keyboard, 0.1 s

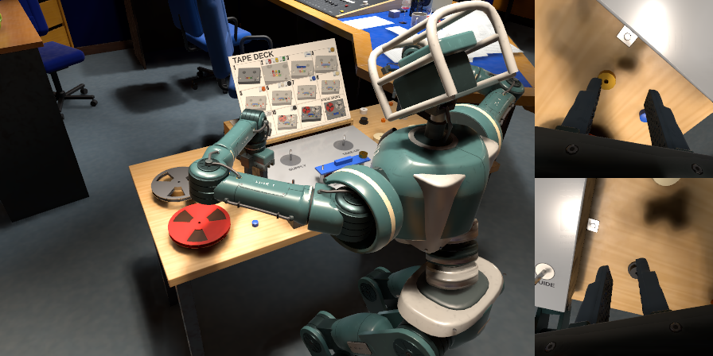R 446 661 1277, 0 100 0, 57 0 82, 26. L -48 747 1011, 1 100 0, 78 -1 -63, 46. Base. Camera 838, -1 59 81, 100 2 0

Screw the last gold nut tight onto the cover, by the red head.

L> a7 f7 s2 q3
